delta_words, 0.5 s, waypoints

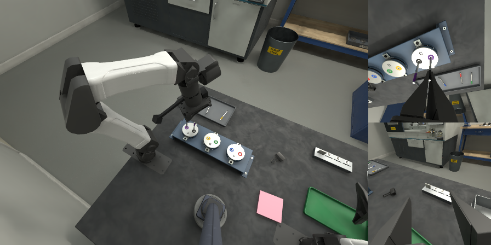R 542 506 125, -5 27 96, 99 -14 9, 75. L 11 519 364, 22 97 11, -41 -1 91, 4. Camera 633, 0 83 56, 100 0 0

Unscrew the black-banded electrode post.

R right 0 L left 1 near 1 ccw 60 close 4
